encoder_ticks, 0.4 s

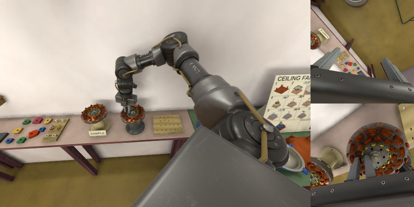R joints 102 37 -119 92 -62 7 22, 581 -305 161, 9 6 -99, -83 -54 -11, 14. L joints 138 10 -137 67 -82 56 129, 583 246 498, 0 0 -100, 0 100 0, 110. Torso joints 790. Base. Head -46 43. Camera 108 -60 691, 51 -53 -68, -72 -69 0
3207,2467,694,3089,1343,2124,2298,14,3623,2167,484,2808,1113,2690,3519,110,790,0,0,2048,1524,2538

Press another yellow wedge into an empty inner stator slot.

3241,2510,701,3151,1320,2118,2308,14,3624,2167,487,2811,1112,2688,3521,110,790,0,0,2048,1524,2538
